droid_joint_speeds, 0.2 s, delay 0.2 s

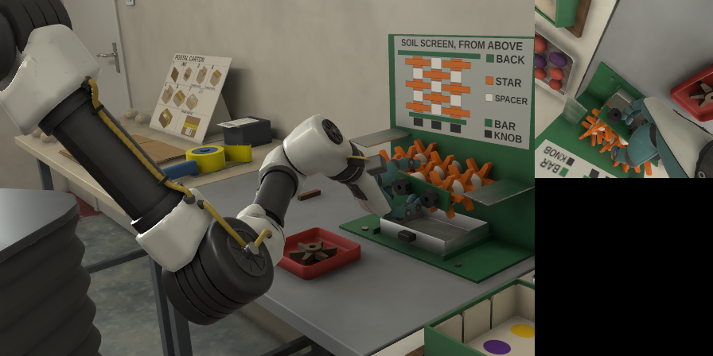R joints 3 35 100 -2 -61 -131, 505 -535 142, 81 -59 0, 0 0 -100, 48, tips 15 17 124, 23 81 126, 6 79 126, -10 41 66, -21 39 60. Torso joints 365. Base. Camera -504 -651 480, 89 34 -30, 33 -94 -8

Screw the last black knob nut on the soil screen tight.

[-0.13, 0.02, -0.18, -0.14, 0.21, 0.01, 0.54, 0.000, 0.000, 0.000, 0.000, 0.000, 0.000, 0.000, 0.000, 0.000, 0.000, 0.000, 0.000, 0.000, 0.000, 0.000, 0.000, 0.000, 0.000, 0.00]
